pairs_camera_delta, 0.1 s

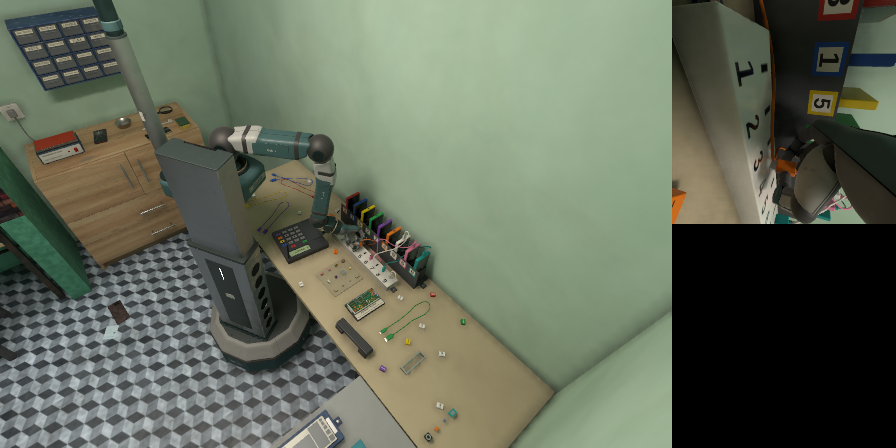R 114 104 1562, 50 86 8, 80 -49 35, 2, tips 13 35 105, 19 60 107, 7 45 63. Base. Camera 1249, 1 -69 -73

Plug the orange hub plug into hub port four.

position x=-3 y=+1 z=+1 rotation rx=-2.1 ry=+0.2 rz=-1.6 grip=-2 thumb thumb_x=+5 thumb_y=+16 thumb_z=-9 index index_x=+2 index_y=-16 index_z=-10 middle middle_x=+0 middle_y=+0 middle_z=+0 | base forward=+0 left=+0 turn_left=+0.0
